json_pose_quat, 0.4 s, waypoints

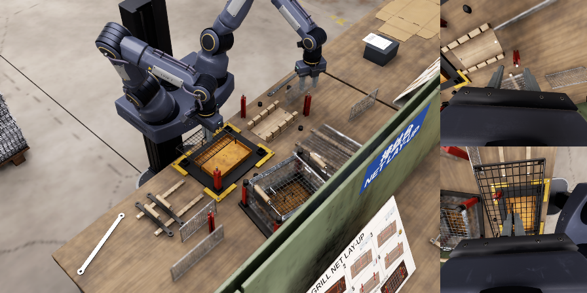R 409 -195 237, 0 -1 -100, -100 -1 0, 4. L 456 315 168, 0 -1 -100, 48 88 -1, 44. Base. Camera 1244 -926 1430, -48 46 -75, 71 70 -4
{"right": {"position": [0.409, -0.195, 0.237], "rotation": [0.003, 0.711, -0.704, 0.004], "gripper": 0.004}, "left": {"position": [0.456, 0.315, 0.168], "rotation": [0.000, 0.245, 0.969, -0.004], "gripper": 0.044}, "base": [0.000, 0.000, 0.000]}

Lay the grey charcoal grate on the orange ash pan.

{"right": {"position": [0.383, -0.107, 0.215], "rotation": [0.002, 0.692, -0.722, 0.000], "gripper": 0.000}, "left": {"position": [0.459, 0.323, 0.163], "rotation": [0.000, 0.236, 0.972, 0.000]}, "base": [0.001, 0.000, 0.000]}
